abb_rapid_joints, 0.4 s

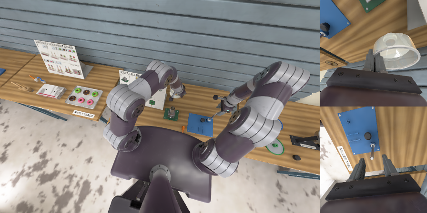R joints 22 37 21 100 1 22 66, 415 -334 973, 0 1 -100, 100 1 0, 50. L joints -25 32 51 68 43 8 -55, 504 -45 955, 32 -26 -91, 63 78 0, 7. Torso joints 833. Base. Camera 5 12 1688, 43 10 -90, 23 -97 0
T_ROB_R: MoveAbsJ [22.4,37.2,21.2,99.9,0.8,21.9,66.0], vmax, fine, tool0;
T_ROB_R: g_MoveTo 49.9;
T_ROB_L: MoveAbsJ [-25.4,31.7,50.6,67.9,43.0,8.1,-55.2], vmax, fine, tool0;
T_ROB_L: g_MoveTo 7.0;
Set_torso [832.8];
Set_base [0.0,0.0,0.0];

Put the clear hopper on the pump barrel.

T_ROB_R: MoveAbsJ [22.3,37.3,21.1,99.8,0.7,21.8,66.2], vmax, fine, tool0;
T_ROB_L: MoveAbsJ [-30.5,9.9,61.9,81.6,47.0,4.6,-54.7], vmax, fine, tool0;
T_ROB_L: g_MoveTo 0.4;
Set_base [0.0,-0.1,0.0];
